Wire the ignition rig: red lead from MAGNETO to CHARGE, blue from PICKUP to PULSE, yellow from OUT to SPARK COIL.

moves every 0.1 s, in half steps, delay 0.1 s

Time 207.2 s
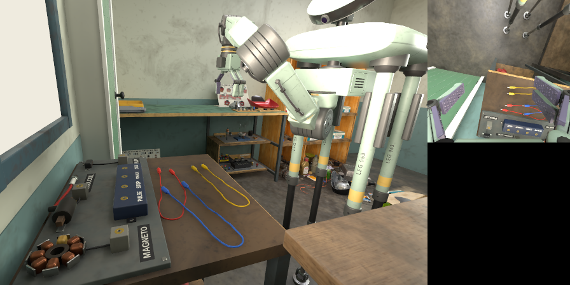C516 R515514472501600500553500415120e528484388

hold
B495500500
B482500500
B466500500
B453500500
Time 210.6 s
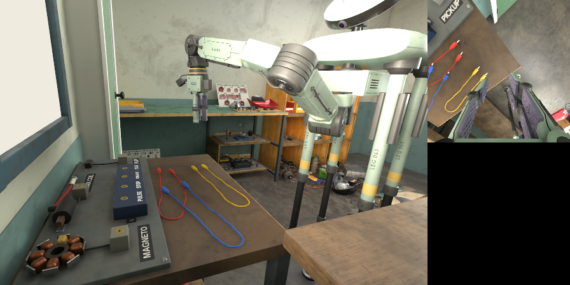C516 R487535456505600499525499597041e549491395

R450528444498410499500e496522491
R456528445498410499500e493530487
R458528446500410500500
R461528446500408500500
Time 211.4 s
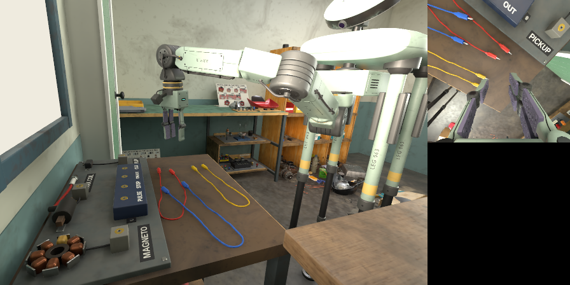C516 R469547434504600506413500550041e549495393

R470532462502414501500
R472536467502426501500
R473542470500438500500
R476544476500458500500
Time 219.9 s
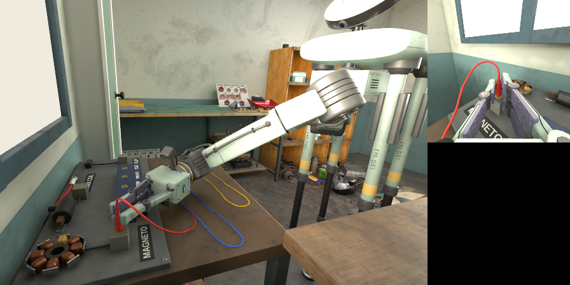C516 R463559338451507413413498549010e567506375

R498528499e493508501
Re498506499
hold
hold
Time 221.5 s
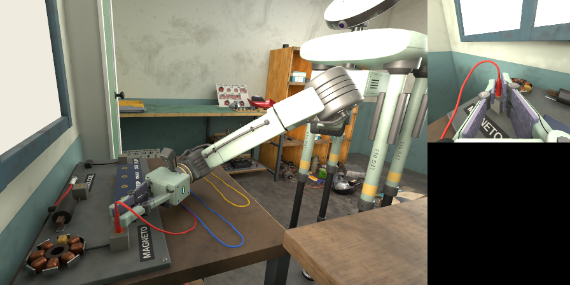C516 R463561338451508413413499549010e566505376

hold
R500502500
hold
R503498504
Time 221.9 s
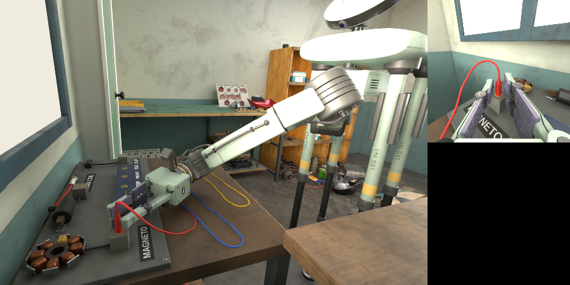C516 R462561338451508413413499549020e566505376

R505494512
R513490527503498499500
R520486544506496497520e503474508
R520478565514492491500e499462515
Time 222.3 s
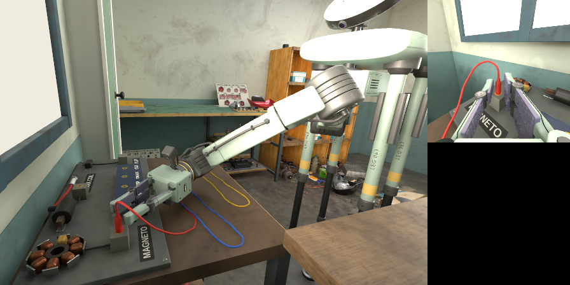C516 R464560341452509413412498548020e567504376

R515468583524486488500e495472513
R511460596536478483500e489486512
R506460600546472481500e478506511
R501466600553470481500e463520514
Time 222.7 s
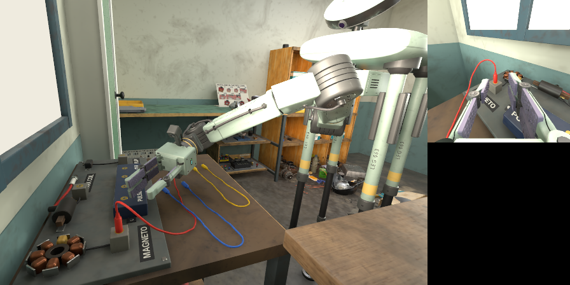C516 R467553356461527412408498540041e566498378

R501476600555470481500
R502492596558470485500e449506532
R501504593558470488500e451506533
R499512588558470492500
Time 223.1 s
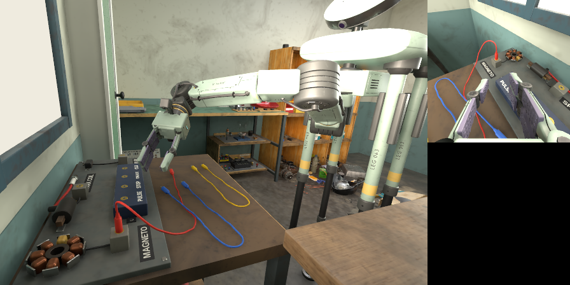C516 R468548376484562423402499520040e558501383

R499518588557470494500
R502522587557470499500e474514516
R504524586556470500500e485514508
R506522587556470505500e497516496
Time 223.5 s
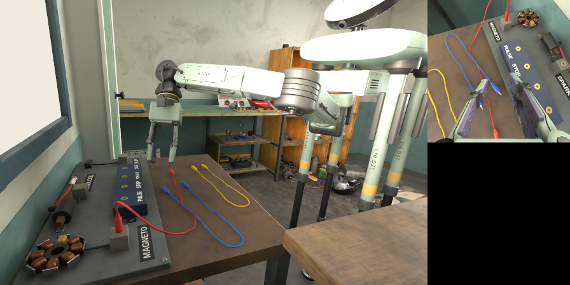C516 R468552395500588453400499498040e550504387

R506526587557470507500e506528485
R506532578552472509500e513540475
R506538571545476510500
R503542554534482509500
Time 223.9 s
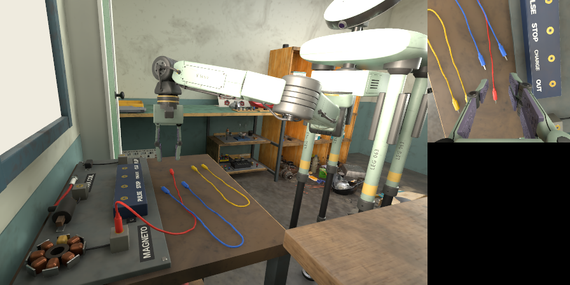C516 R469557412502599490403500477040e551509385

R502540535521488507500
R501528519512494504500
R502518510
R501508503502498501500
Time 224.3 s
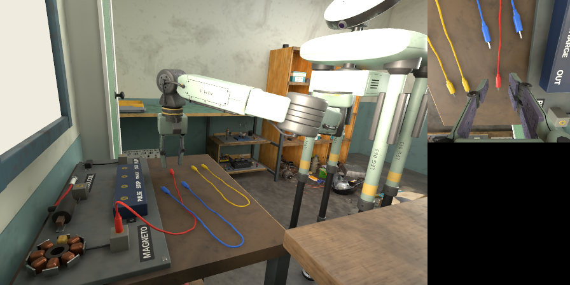C516 R470564421498600507405500468040e553517381

hold
hold
hold
R500510500500502500480
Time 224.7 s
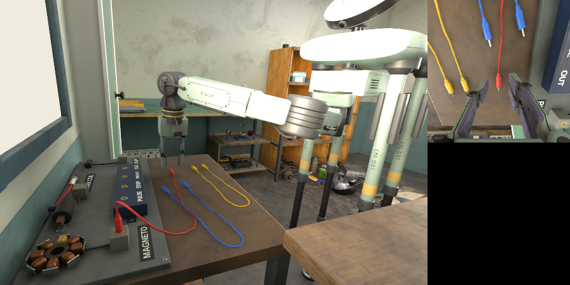C516 R470565421497600508406500467040e554518380

R500522500
R500532500
R498534499
R500526500
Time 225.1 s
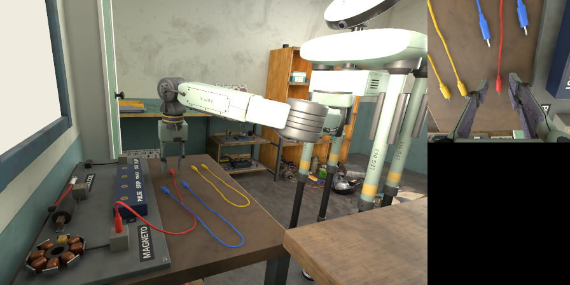C516 R470570421497600508405500468039e554520380

R501516498
R500506500
hold
R500504500501500498480
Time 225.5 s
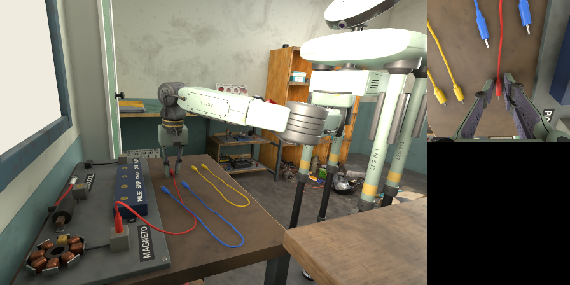C516 R470572421497600508405499468020e554522380

hold
hold
R502504501
hold
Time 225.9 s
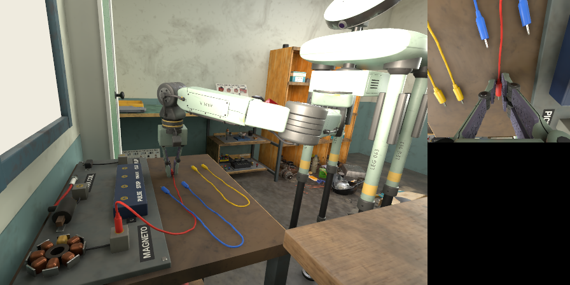C516 R470573421497600508405500468011e554522380

hold
hold
hold
hold
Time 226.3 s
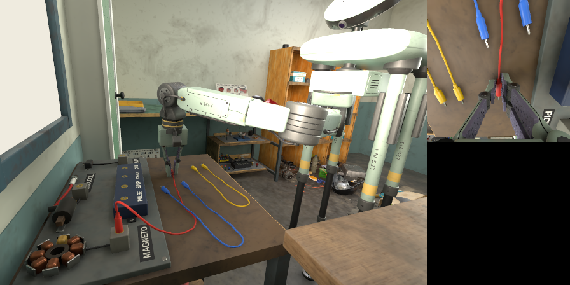C516 R470573421497600508405500468010e554522380

hold
R500498500500500500500
R500490500498500499500
R496472498494502499500
R492456494488506496500
R486448488479512493500
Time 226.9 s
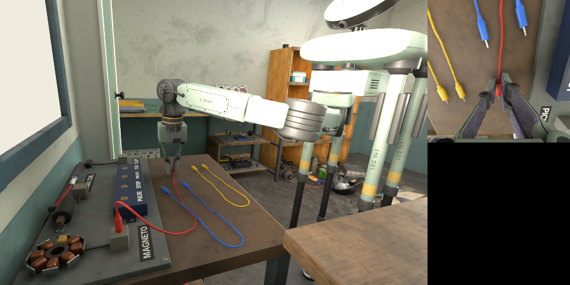C516 R469569420498600505405500469010e553520380

R481448485466518491500
R474450484455524492500
R472456485446528492500
R472460485442530494500
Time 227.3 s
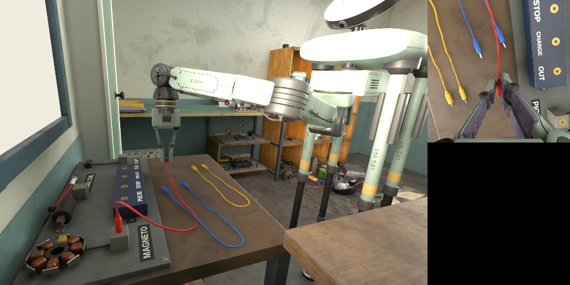C516 R465559417503598480402499482010e546509389

R473464483441532496500
R474468484442532499500
R473472486440530502500
R475480487440530507500
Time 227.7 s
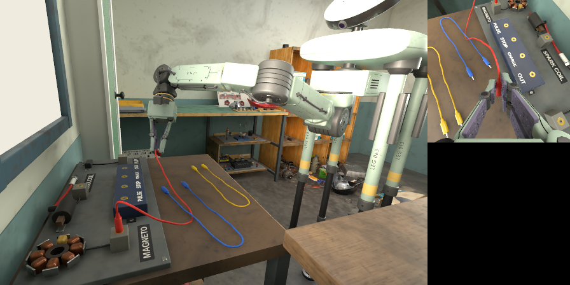C516 R459552414497582442400499505010e539500401

R478488486443530509500
R479496484443530513500
R481500485444530516500
R482504484445530519500
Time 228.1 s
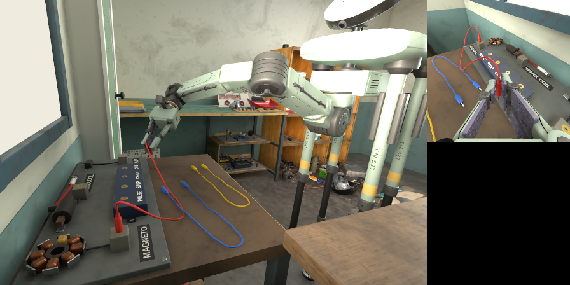C516 R455550411477550417403498526010e538495407

R482506482450528519500
R479510471459524517500
R476512460467518515500
R471516451481512510500
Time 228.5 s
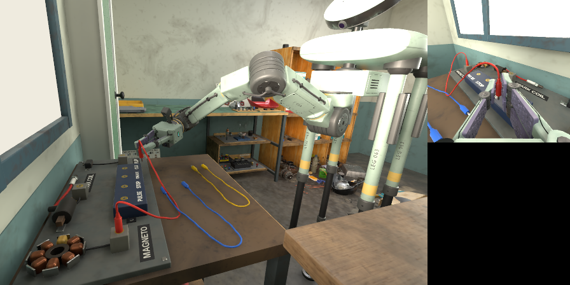C516 R450551406456517412410499544010e537495408

R471516451490508506500
R475514453
R481510463497502501500
R489506478
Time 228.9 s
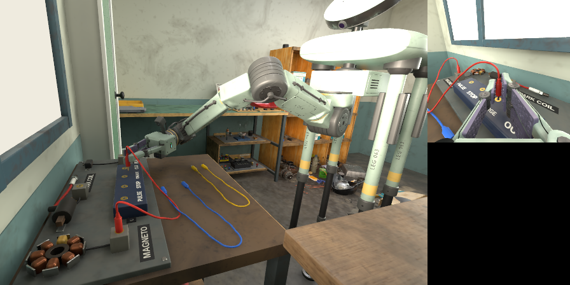C516 R445554396452509413413498548010e536499406

R494504490
hold
hold
R500500500
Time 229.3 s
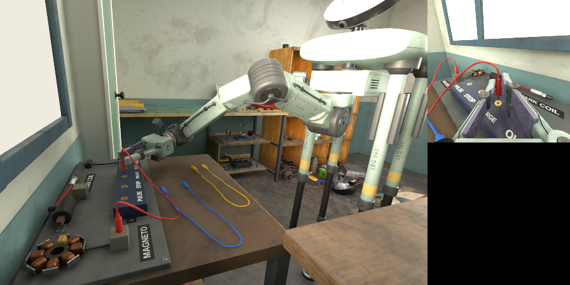C516 R444555394451508413413499549010e536500405

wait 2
R502502501
R502508501
R500514500
R500516500
R500514500
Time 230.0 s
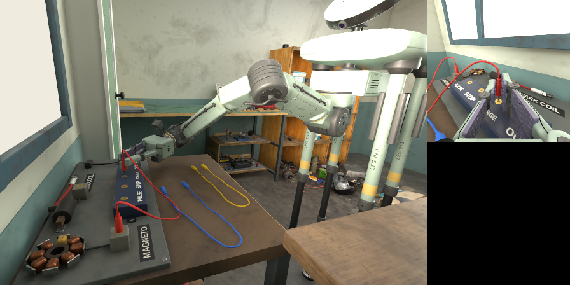C516 R444556394451508413413499549010e536501405

R500514500
R500514500
R500514500
hold
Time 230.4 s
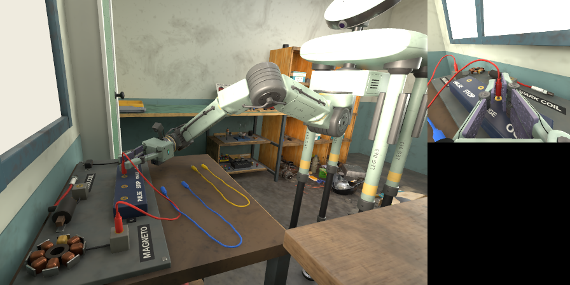C516 R444558394451507413413498549010e535502405

hold
hold
R500510500
R500514500
R500522500
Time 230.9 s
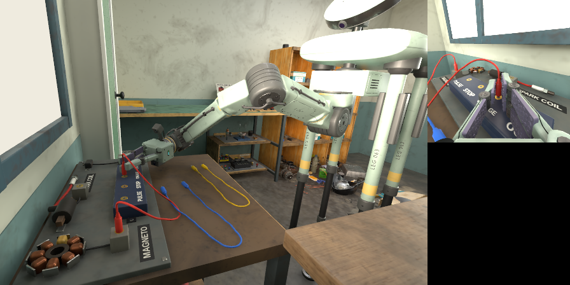C516 R444559394451507413413498549010e535503405

R500530500
R500532500
R498532499
R498526499
